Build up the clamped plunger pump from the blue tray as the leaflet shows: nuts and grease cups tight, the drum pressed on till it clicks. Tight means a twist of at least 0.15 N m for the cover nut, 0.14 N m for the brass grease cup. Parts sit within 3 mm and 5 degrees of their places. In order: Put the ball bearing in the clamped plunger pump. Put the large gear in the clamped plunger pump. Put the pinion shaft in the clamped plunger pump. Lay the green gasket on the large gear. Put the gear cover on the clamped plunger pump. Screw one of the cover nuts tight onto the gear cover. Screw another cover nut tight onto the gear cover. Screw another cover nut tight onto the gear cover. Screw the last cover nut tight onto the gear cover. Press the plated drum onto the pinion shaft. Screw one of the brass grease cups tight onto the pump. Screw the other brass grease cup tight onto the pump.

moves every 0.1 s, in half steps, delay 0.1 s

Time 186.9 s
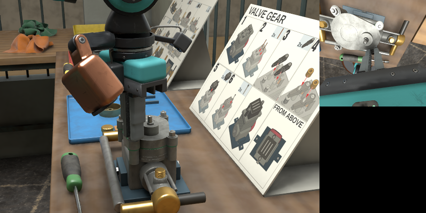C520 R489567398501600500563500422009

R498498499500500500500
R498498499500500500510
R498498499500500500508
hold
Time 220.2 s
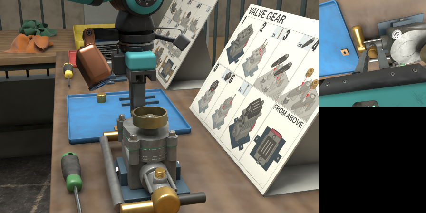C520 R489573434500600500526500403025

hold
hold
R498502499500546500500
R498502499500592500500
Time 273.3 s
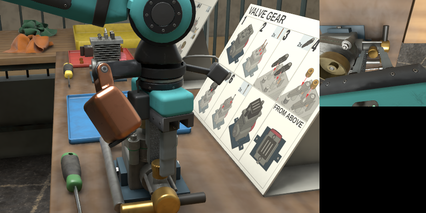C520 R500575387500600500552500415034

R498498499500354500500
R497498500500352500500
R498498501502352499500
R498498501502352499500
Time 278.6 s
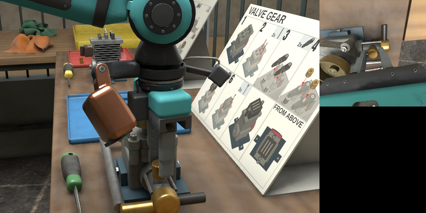C520 R500576387500600500541500409034

R498498499500454500500
hold
hold
hold
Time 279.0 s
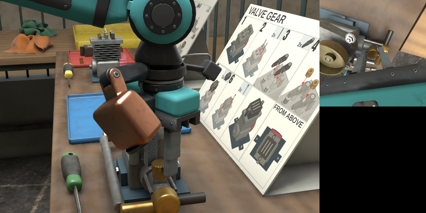C520 R500576387500600500568500427034

hold
R497498500500500500467
hold
hold
hold
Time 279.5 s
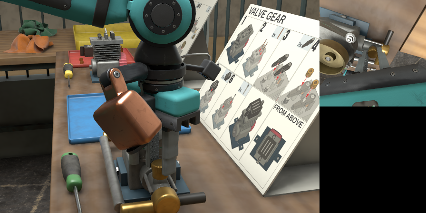C520 R500576387500600500568500427025

R497498500500506500500
R497498500500518500500
R497498500500522500500
hold
R497498500500510500500
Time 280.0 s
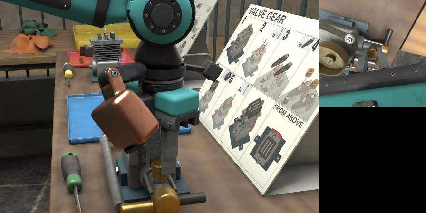C520 R500576387500600500564500423025

hold
hold
hold
R497498500500504500510
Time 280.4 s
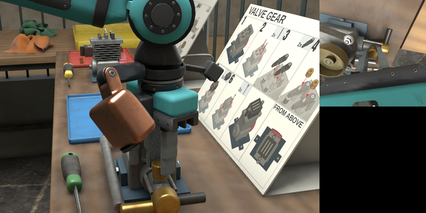C520 R500576387500600500561500421025

R497498500500504500509
hold
R500498500
R500498500500476500500
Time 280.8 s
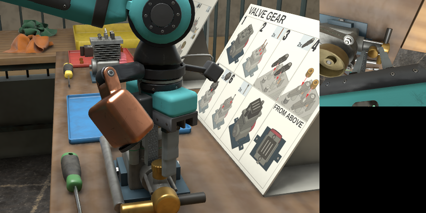C520 R500576387500600500560500420034

R500498500500434500500
R498498499500394500500
R497498500500372500500
R497498500500364500500
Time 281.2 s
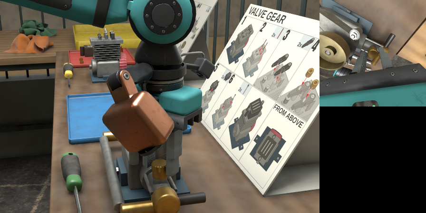C520 R500576387500600500585500447034

R498498501500362500500
R498498501502362499500
R498498500502362500500
R498496500500384498500
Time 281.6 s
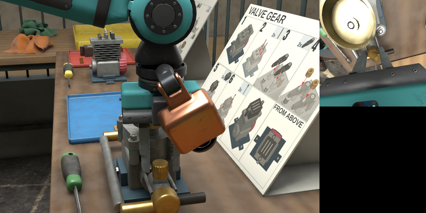C520 R500576387499600500598501522034

R498496499501426498500
hold
hold
R498498499500498500500
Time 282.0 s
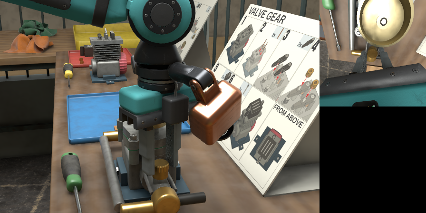C520 R500575387500600500580500560034

hold
R497498500500500500467
hold
hold
hold
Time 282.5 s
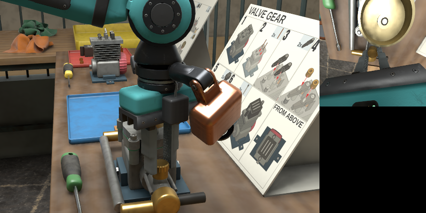C520 R500575387500600500580500560025

R499498502500524500500
R499498502500566500500
R500498500500582500500
R500498500500566500500
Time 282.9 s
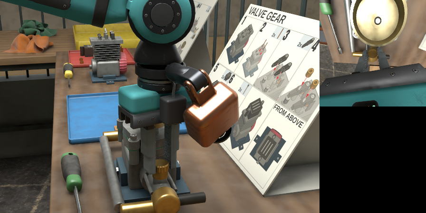C520 R500575387500600500589500545025

hold
hold
hold
hold
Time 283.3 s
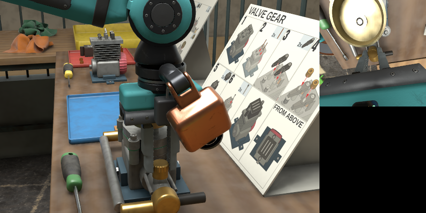C520 R500575387500600500597500526025

R498498499500546500500
R498498499500582500500
R498498500500582500500
R498498500500550500500
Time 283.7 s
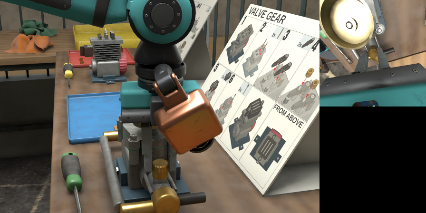C520 R500576387500600500600500500025

R498498500500520500500
hold
hold
hold
